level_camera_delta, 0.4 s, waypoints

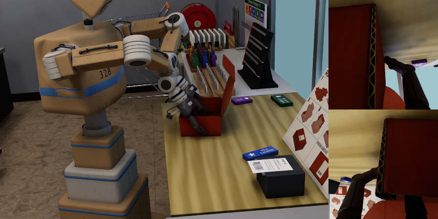R 108 644 1509, 53 84 -12, 17 4 98, 2, tips 0 -6 144, 0 13 144. L 151 646 1742, 69 72 -11, 18 -2 98, 5, tips 0 8 145, 0 -14 145. Base. Camera 669, -2 34 94, 100 7 0

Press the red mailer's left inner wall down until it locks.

R500503500500500501498t500526483i500462475 L501509498507499491495t500494497i500506498 B500500500
